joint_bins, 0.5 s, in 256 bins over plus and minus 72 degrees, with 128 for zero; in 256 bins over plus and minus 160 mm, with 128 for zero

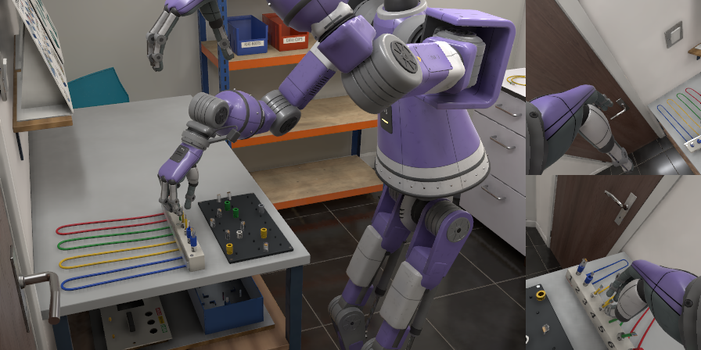R joints 44 16 -34 97 25 -78 12, 516 -49 84, 0 0 -100, 90 43 0, 14, tips 15 33 124, 24 62 126, 6 61 125, -10 42 58. L joints 110 37 -48 85 63 -108 35, 536 209 497, 0 0 -100, -100 0 0, 96, tips 15 12 123, 21 -106 124, 4 -106 125, -13 -107 122. Torso joints 516. Base. Camera 765 1157 773, -31 -84 -45, -94 35 -1

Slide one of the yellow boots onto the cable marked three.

130 128 129 131 129 124 129 42 128 128 128 128 127 127 128 128 128 128 127 131 128 128 128 128 128 128 128 255 128 128 128 128 128 128 128 128 128 128 128 128 128 128 128 128
